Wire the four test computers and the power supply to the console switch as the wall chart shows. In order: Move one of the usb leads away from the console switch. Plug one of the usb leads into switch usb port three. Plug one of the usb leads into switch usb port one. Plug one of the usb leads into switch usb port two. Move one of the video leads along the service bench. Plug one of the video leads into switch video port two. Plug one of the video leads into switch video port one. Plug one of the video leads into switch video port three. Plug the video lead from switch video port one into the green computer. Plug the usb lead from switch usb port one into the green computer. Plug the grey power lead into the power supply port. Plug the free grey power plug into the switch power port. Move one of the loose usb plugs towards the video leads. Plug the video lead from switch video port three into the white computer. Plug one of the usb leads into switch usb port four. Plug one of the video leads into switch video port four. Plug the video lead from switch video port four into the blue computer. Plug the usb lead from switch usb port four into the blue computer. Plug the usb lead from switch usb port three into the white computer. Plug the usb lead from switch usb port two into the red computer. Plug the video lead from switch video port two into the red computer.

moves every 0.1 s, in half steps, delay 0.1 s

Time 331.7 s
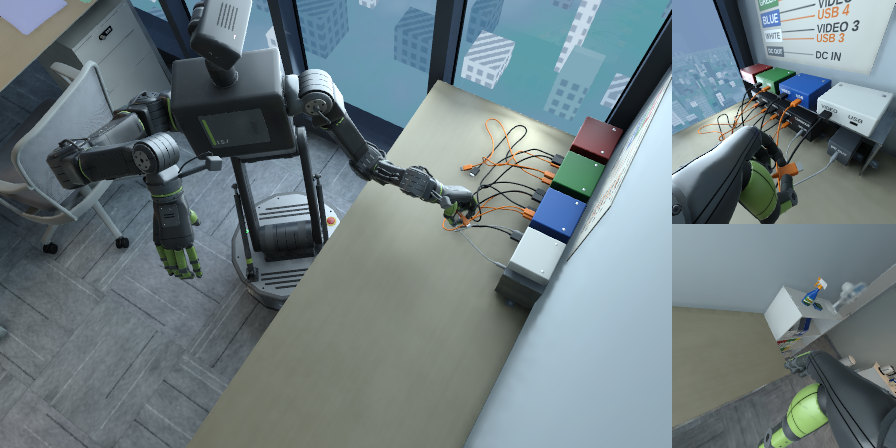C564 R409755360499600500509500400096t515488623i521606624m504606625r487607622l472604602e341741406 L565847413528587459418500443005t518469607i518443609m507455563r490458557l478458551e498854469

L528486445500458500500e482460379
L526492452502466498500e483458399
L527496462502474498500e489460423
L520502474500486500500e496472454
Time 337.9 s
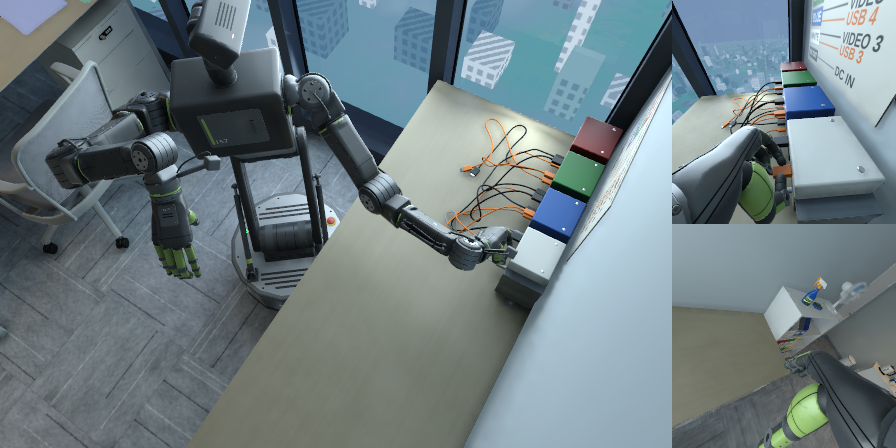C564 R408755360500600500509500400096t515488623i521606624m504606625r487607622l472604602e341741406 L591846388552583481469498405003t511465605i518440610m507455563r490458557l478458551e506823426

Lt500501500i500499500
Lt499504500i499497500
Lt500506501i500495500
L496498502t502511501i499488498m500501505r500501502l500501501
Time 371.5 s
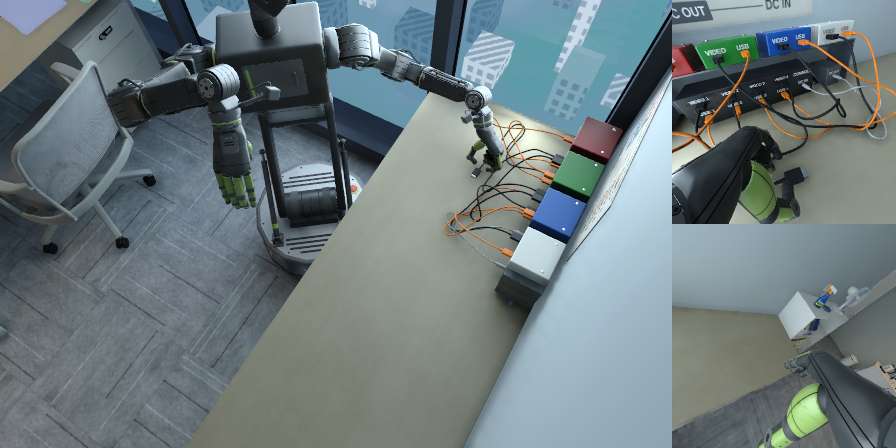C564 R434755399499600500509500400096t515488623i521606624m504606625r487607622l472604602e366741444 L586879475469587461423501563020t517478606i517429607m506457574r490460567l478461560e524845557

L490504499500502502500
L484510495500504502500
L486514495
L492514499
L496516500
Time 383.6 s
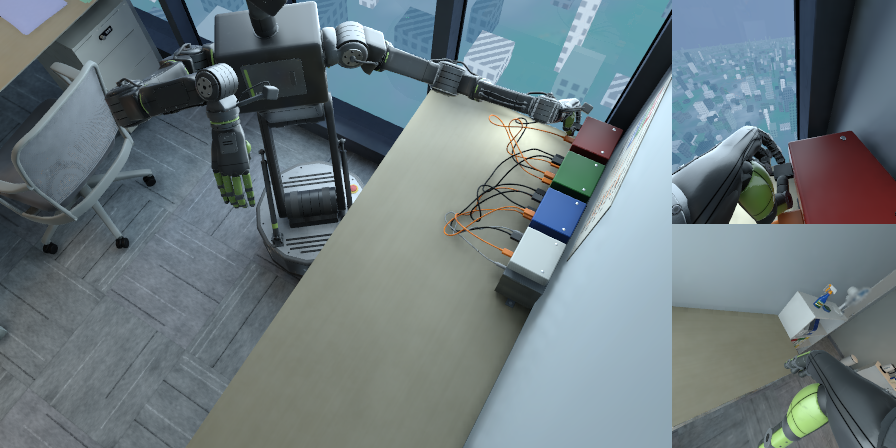C564 R434755399500600500509500400096t515488623i521606624m504606625r487607622l472604602e367741444 L655847488547586478458499409007t512468606i518438609m506455563r490457556l478458551e560821519

L502498500t500502500i500498500
Lt500505500i499496500
Lt501509501i499491499m500501503r500501502l500501501
L496494500t503510502i499493499m500501506r500502504l500502504
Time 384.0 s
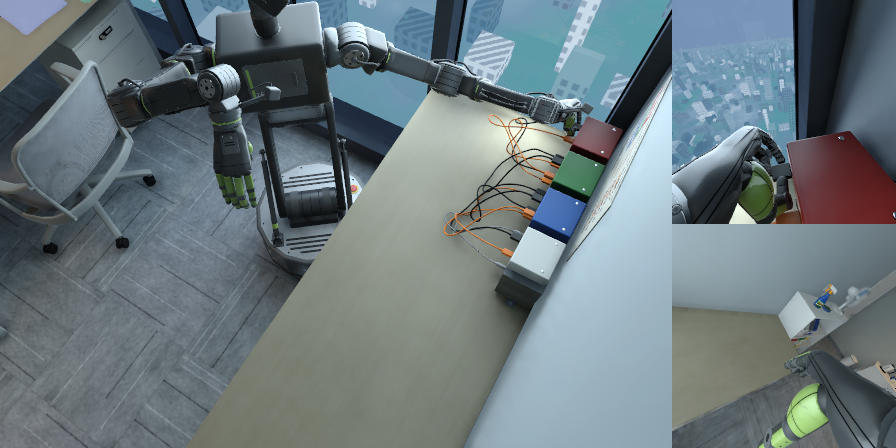C564 R435755399499600500509500400096t515488623i521606624m504606625r487607622l472604602e367741444 L655847487547585477458499409009t512469606i518436609m506455563r490457556l478458551e560822519

L490486503t505510501i499496499r500501503l500501503
L482476505t506510501m500500506r500501506l501501505
L467460515t504506500m500500506l501501504
L456446526t501498500r500501505l501501504
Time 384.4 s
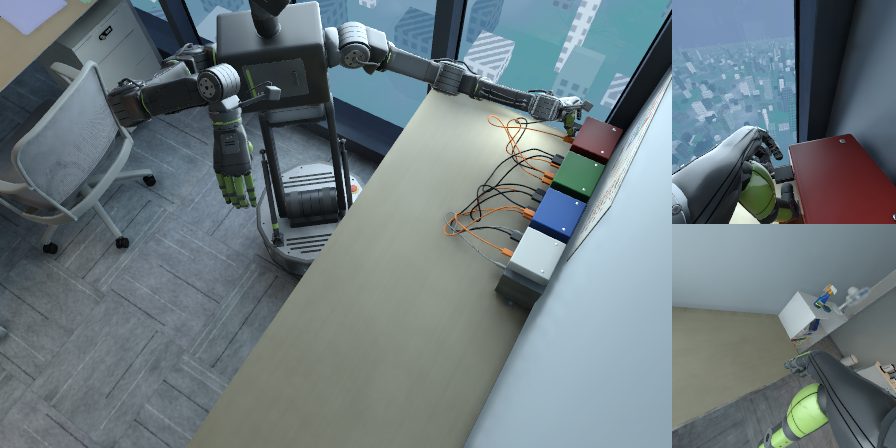C564 R434755399499600500509500400096t515488623i521606624m504606625r487607622l472604602e366741444 L654845488547585477457499410022t516480607i517430608m506456569r490459560l478460555e560822521

L445446537t499495500r500500502l500500502
L435454535t499495500m500500501r500500502l500500502e483520541
L422470502l500500501e484520523
L412484459e488518497
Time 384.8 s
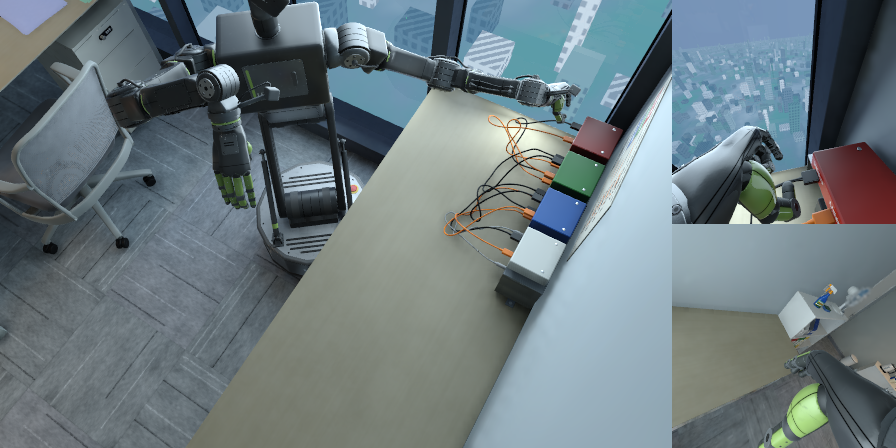C564 R434755399499600500509500400096t515488623i521606624m504606625r487607622l472604602e366741444 L643835494547585477457499410019t517477607i517430608m506456574r490459565l479461559e556826529

L414494425e496512472
L421500414502500502500e498510454
L440500431e485526435
L458500451500500502500e465544419
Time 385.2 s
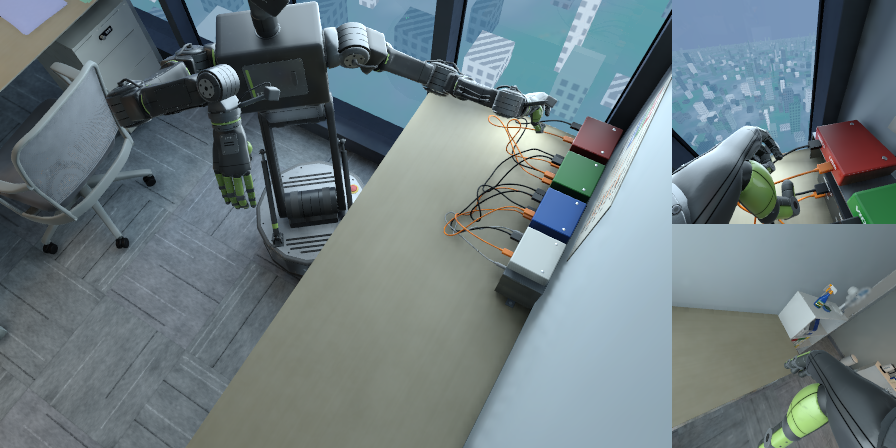C564 R434755399499600500509500400096t515488623i521606624m504606625r487607622l472604602e366741444 L625833482547585478458500409018t517476607i517430608m506456574r490459566l479461560e555830525

L458502451e448550400
L447502434e439542389
L435502415e432528383
L426504402502500502500e429518385
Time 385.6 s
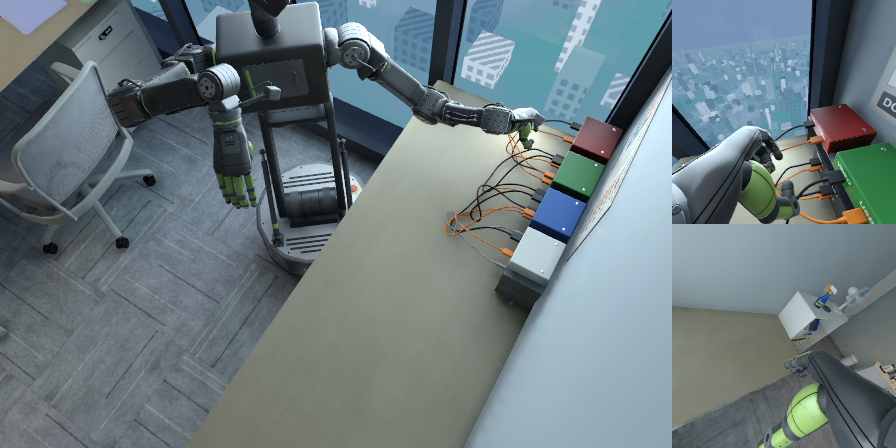C564 R435755399499600500509500400096t515488623i521606624m504606625r487607622l472604602e366741444 L616834470546586478458499409018t517476607i517430608m506456574r490459566l479461560e545839505

L428504401e434506399
L437502415e437498417
L453500440e445496436
L471500466500502500500e458496457
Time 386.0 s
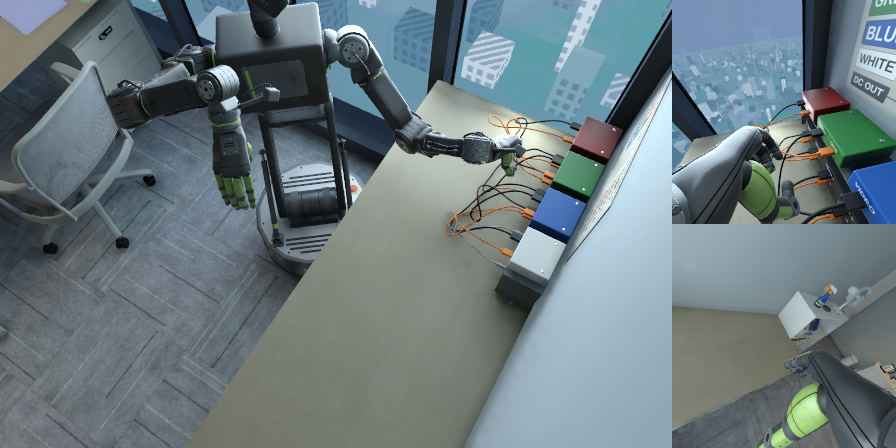C564 R434755399499600500509501400096t515488623i521606624m504606625r487607622l472604602e366741444 L601834449546586479458500409018t517476607i517430608m506456574r490459566l479461560e530841483

L485500485e472498472
L494498495e482498481
hold
hold
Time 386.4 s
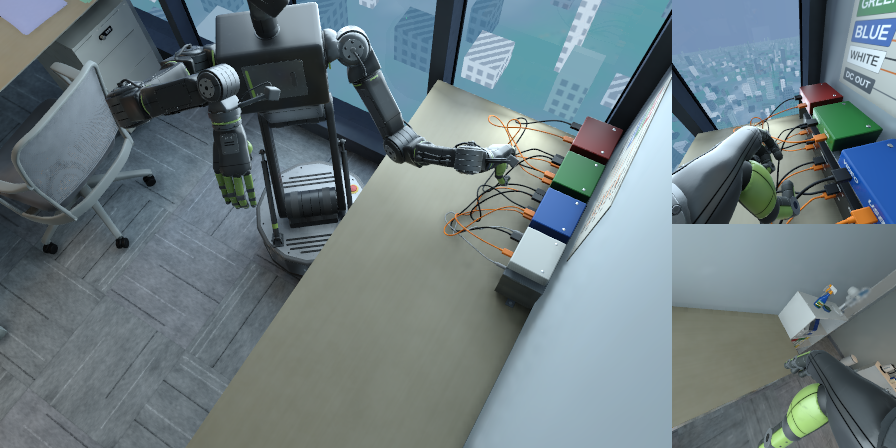C564 R434755399499600500509500400096t515488623i521606624m504606625r487607622l472604602e366740445 L597835444545586478458500409018t517476607i517430608m506456574r490459566l479461560e523841477

hold
L485496507t498511504i498489505e483504493
L467496509500502500500t498515512i498481516e461512489
L432496503500510500500t498518516e429520486
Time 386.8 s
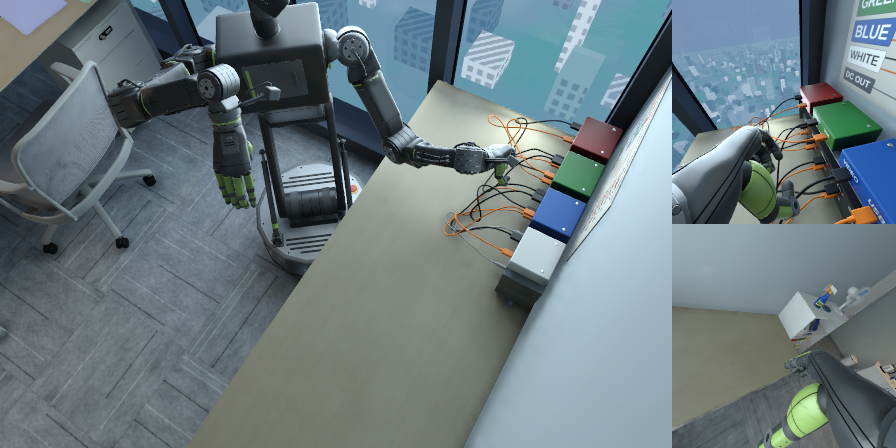C564 R434755399499600500509500400096t515488623i521606624m504606625r487607622l472604602e366740445 L596835444545586478458500409021t517478608i516428609m506456574r490459566l479461560e522841476

L403498492500518498500e415528495
L387502473502524498500e420530504
L384508457502528500500e429524510
L389510445500532502500e432516507
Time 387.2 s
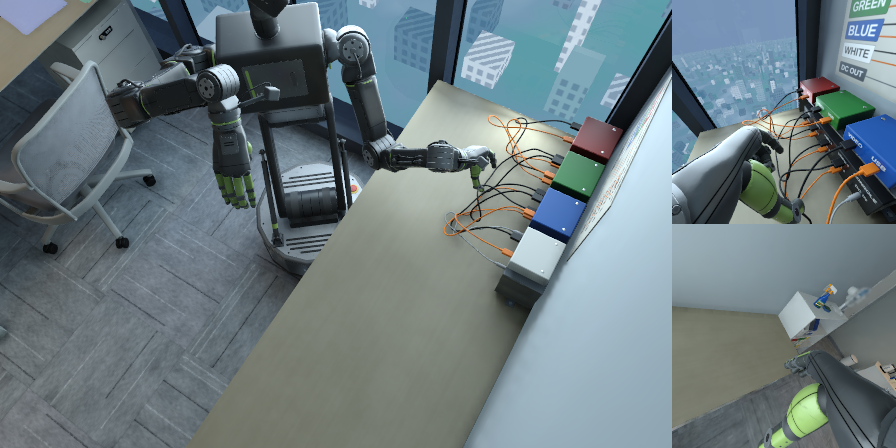C564 R434755399499600500509500400096t515488623i521606624m504606625r487607622l472604602e366741445 L578835442543586473447500415047t515496623i515411624m506456574r490459566l479461560e506847475

L395510436500534502500e442512507
L403510436500532500500e463510509
L413508441500528500500e489508511
L438506459500520502500e500504506
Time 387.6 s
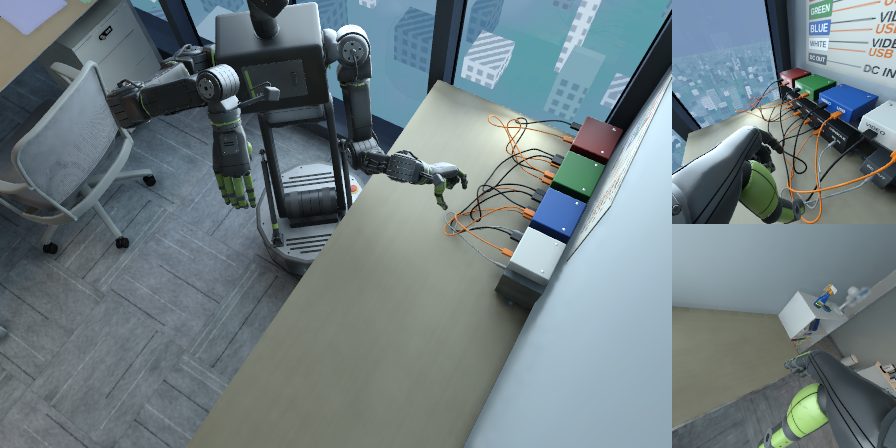C564 R434755399499600500509500400096t515488623i521606624m504606625r487607622l472604602e366740444 L555837428536586464428500430047t515496624i515411624m506456574r490459566l479461560e494850478

L466504477500512502500
L483500489500506500500
L492500497500504500500
hold
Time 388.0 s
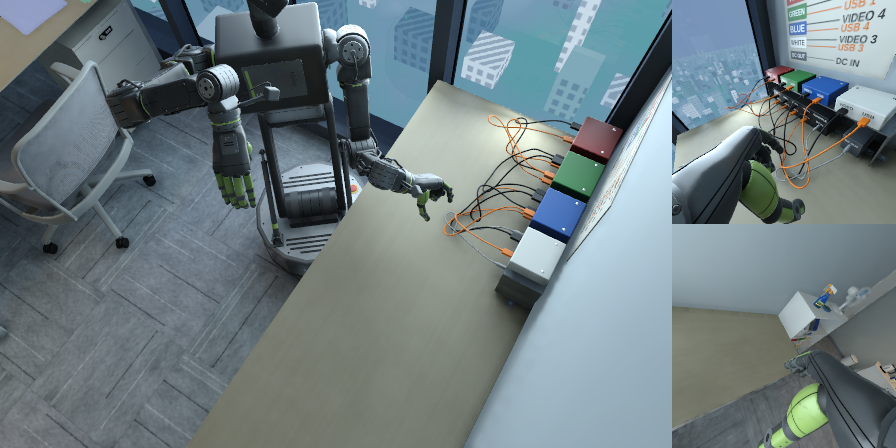C564 R434755399499600500509500400096t515488623i521606624m504606625r487607622l472604602e366740445 L546838422532586461422501438047t515496624i515411624m506456574r490459566l479461560e493850478

L500498502
hold
hold
hold
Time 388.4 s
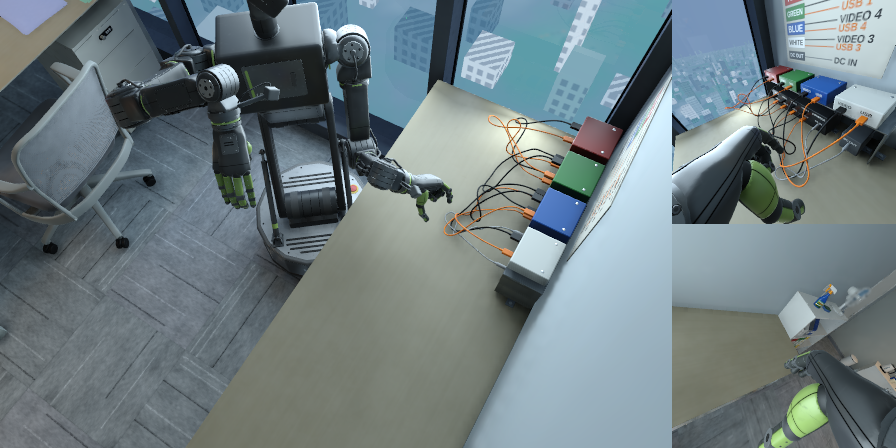C564 R434755399499600500509500400096t515488623i521606624m504606625r487607622l472604602e366740445 L545839421531587461421501439047t515496624i515411624m506456574r490459566l479461560e493850479

hold
L500498502
hold
L500498502
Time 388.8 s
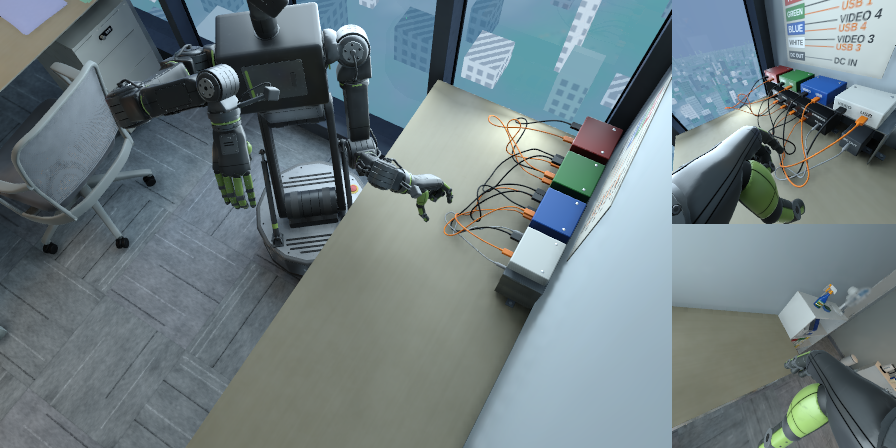C564 R434755399499600500509500400096t515488623i521606624m504606625r487607622l472604602e366740445 L545839421531586461421501439047t515496624i515411624m506456574r490459566l479461560e493850479

hold
hold
hold
hold
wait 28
done
